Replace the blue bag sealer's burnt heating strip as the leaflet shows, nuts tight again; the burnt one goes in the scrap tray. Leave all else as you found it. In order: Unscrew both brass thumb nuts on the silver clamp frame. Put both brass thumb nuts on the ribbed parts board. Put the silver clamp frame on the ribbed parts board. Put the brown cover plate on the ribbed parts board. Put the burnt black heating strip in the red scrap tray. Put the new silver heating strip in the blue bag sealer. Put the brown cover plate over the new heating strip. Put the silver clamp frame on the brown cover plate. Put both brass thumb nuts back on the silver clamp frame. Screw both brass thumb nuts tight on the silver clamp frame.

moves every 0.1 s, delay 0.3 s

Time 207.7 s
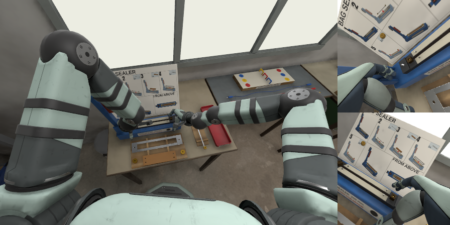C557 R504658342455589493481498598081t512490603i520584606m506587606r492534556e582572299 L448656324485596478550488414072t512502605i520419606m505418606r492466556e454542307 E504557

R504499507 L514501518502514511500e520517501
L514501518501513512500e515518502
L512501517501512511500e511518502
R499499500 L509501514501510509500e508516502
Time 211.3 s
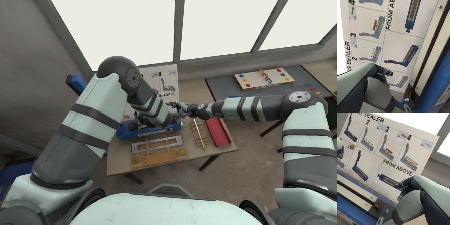C557 R507658349450586492481498598060t512490603i513588604m505537565r492534556e583573299 L457658339451587492519502402060t512510603i513413604m505463562r492466556e469554307 E504557

R497505499t500511500i500491499 L496505499t500489500i500509499e492509505
R496505498t500511500 L497505499t500489500e494508504
R496505497t500511500 L496505498t500489500i500506499
R497505498t500511500i500497499 L496504498t500489500i500507500
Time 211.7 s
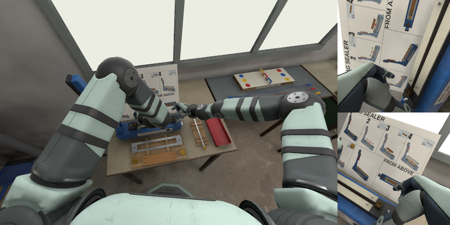C557 R506659349450586492481498598047t513497605i512577607m505537562r492534556e582575299 L456659339451587492519502402047t513503605i512423606m505463562r492466556e467557308 E504557

R497505499t500511500i500494500 L497505498t500489500i500510500
R497504499t500510500i500491500 L497504498t500491500i500511500
R497504498t500509500i500489500 L497504499t500491500i500511500
R498504498t500509500i500489500 L497503499t500491500i500505500
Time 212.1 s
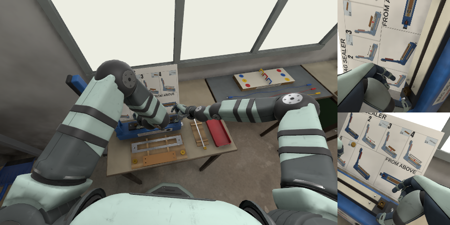C557 R505662349450586492481499598031t513511605i513571605m505537562r492534556e580577300 L455661339451587492519502402030t513489605i512431605m505463562r492466556e466559309 E504557

R498503499t500499500i500498500 L498503498t500497500i500505500
R498502499t501505499i501494499m500500499r500500499 L498503498t500496500i500504500
R498502498t500501500i500498500m500500501r500499500 L497503499t500498499
R498503499t500504500i500496500m500500501 L497502499t501492498i501507498m500500498r500500498
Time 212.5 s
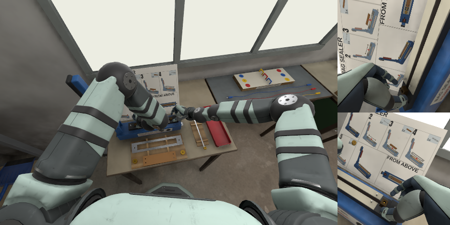C557 R504664349450586492481498598014t513521605i513559605m505537562r492534556e579578300 L454663339451587492519502402014t513479605i513442605m505463562r492466556e465560309 E504557

R498503499i499497500m500500501 L498502499t500498500i500501500m499500500r501500500
R497503498t500505499i500496499m500500499r500501500 L498503499t500498500i500503500m499500500r501500500
R496505498t500501500i499500500m500500499r500501500 L496505498t500494498i501507498m500500498r500500499
R497504498t500502500i500499500 L496504498t500501500i500499500m500500501r499500501
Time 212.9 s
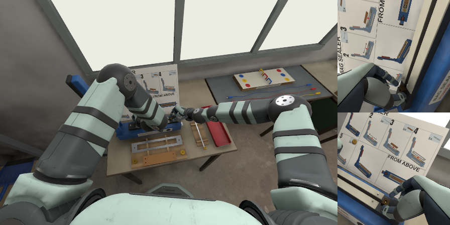C557 R503665349450586492481498598011t513523605i513556605m505537563r492533555e578579300 L453665338451587492519502402006t513474604i513448604m505463561r492466555e465561310 E504557

Rt500506499i501494499m500500499r500500499 Li499497501
R499501499t500511497i502488497m500500497r500500497 Lt500503501i499496501m500500502r500500501
Rt499500500i500501500m500500501r500499500 L499501499t500504501i500499500
Rt499501500i500501500r500500501 Lt500503501i500504500
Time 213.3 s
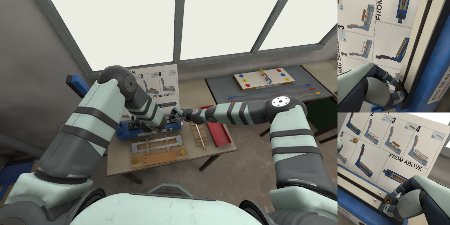C557 R502667349450586492481498598006t513526604i513554605m505537562r492534555e577580301 L452666339451587492519502402005t513473603i513448605m505463561r492466555e465563310 E504557

Rt500507498i501495498m500500501r499500500
Rt500512496i501488496m500500497r500500497 Li500505500
Rt500512496i501489497m500500497 Li501506500
Rm500500497 Li501507500
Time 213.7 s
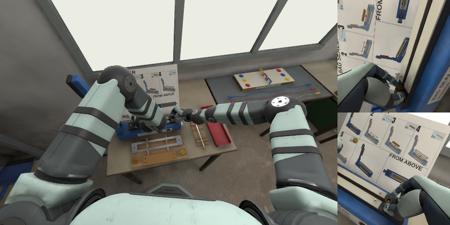C557 R502667349450586492481498598004t514528604i513553605m505537562r492534555e577580301 L452666339451587492519502402007t512475604i513448605m505463563r492466556e465563310 E504557

Rm500500497r500500498 Li501507499
Rt500512496i502489496r500500498 Lt501497499
Rm500500497r500500498 Lt501491498i502510496m500500498r500500499
Lt502486496i503514494m500500497r500500497
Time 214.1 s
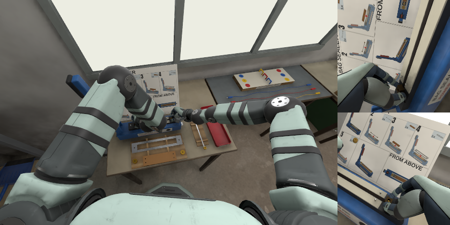C557 R502667349450586492481498598002t514529604i513551605m505537558r492534552e577580301 L452666339451587493519502402007t512476605i513451607m505463563r492466556e465563310 E504557

R499498499m500500498r500501498 L500499497t501485496i503516493
R499495499 L500497498m500500497
R499492499t500510497i501491498m500501498 L500494498r500500498
R500490499t500506498i500496499r500501499 L500490498t501489497i502514495m500500497r500500498
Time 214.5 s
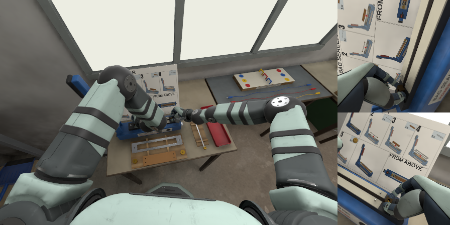C557 R502667349450586492481499598002t513529604i513551604m505537555r492534549e577580301 L452666339450587492519502402004t513474604i514453606m505463560r492466553e465562310 E504557

R500488499 L500488498t500493498i501509497r500500498
R500488499t501505499i501496499e503497499 L500488498t501495499i501508498m500500497r500500498
R499489499m500500501 L500489499i501508497r500500498
R500492499r500500501 L499492499t501494498r500499498
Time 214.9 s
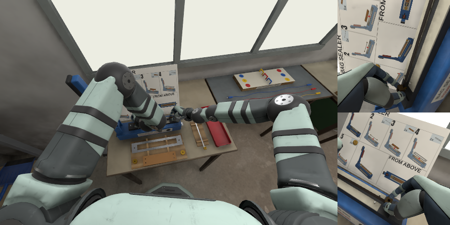C557 R502663348450586492481498598003t513529604i513552605m505538553r492535548e578577301 L452663338451587492519502402004t513475604i514453606m505463557r492466551e464559310 E504557

Ri501494499 L499495500
R499498499
hold
L500500498
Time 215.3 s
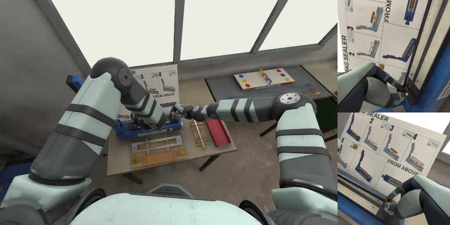C557 R502660349450586492481498598003t513529604i513552605m505538554r492535548e580576300 L452660338451587492519502402005t513476604i514454606m505463555r492465549e464556309 E504557

hold
B500500494
B499501482
B499502470
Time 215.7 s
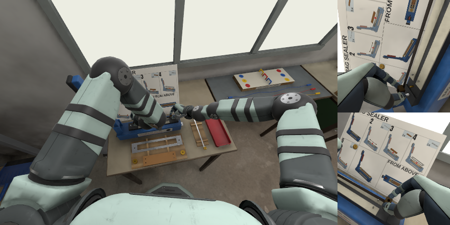C557 R502660349450586492481498598003t513529604i513551606m505538554r492535549e580576300 L452660338451587492519502402005t513476604i514454605m505463555r492465549e464556309 E504557

B499503459
B498503449
B497503440
B497503433
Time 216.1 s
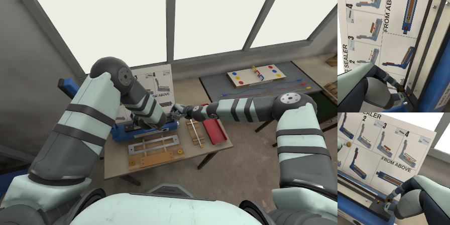C557 R502660348450586492481498598003t513529604i513551606m505538554r492535549e580576300 L452660338451587492519502402005t513476604i514454605m505463555r492465549e464556309 E504557

B497504428
L500499499 B497505426
B498505425
B498504426
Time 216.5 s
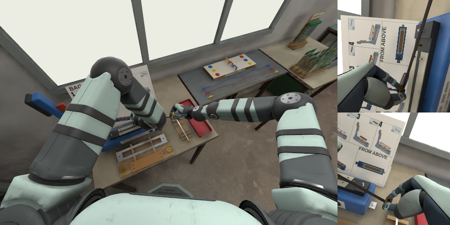C557 R502660348450586492481498598003t513529604i513551606m505538554r492535549e579576300 L452660338451587492519502402005t513476604i514454605m505463555r492465549e464556309 E504557

B497504430
B497503436
Lt500492498i501506498 B498503443
B499503451
